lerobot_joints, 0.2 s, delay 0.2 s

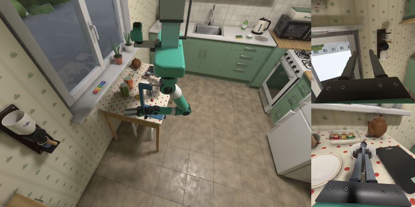R joints 90 4 68 -104 55 -98, 197 -582 75, 80 -47 -37, -51 -86 0, 8. L joints 6 -38 136 5 -14 -5, 318 228 285, 99 8 -10, -8 100 0, 38. Torso joints 324. Base. Camera 27 906 1174, 5 -66 -75, -100 -7 0
{"right_j1.pos": 89.5, "right_j2.pos": 4.0, "right_j3.pos": 67.8, "right_j4.pos": -103.9, "right_j5.pos": 55.2, "right_j6.pos": -98.1, "right_grip.pos": 10, "left_j1.pos": 6.1, "left_j2.pos": -37.9, "left_j3.pos": 136.0, "left_j4.pos": 5.4, "left_j5.pos": -13.9, "left_j6.pos": -5.4, "left_grip.pos": 47, "t1.pos": 323.9, "forward.pos": 0.0, "left.pos": 0.0, "turn_left.pos": 0.0}

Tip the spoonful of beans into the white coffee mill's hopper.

{"right_j1.pos": 83.8, "right_j2.pos": 5.2, "right_j3.pos": 75.7, "right_j4.pos": -110.3, "right_j5.pos": 58.3, "right_j6.pos": -87.6, "right_grip.pos": 0, "left_j1.pos": 6.0, "left_j2.pos": -37.9, "left_j3.pos": 136.0, "left_j4.pos": 5.1, "left_j5.pos": -13.9, "left_j6.pos": -5.0, "left_grip.pos": 47, "t1.pos": 323.9, "forward.pos": 0.1, "left.pos": 0.2, "turn_left.pos": 0.0}
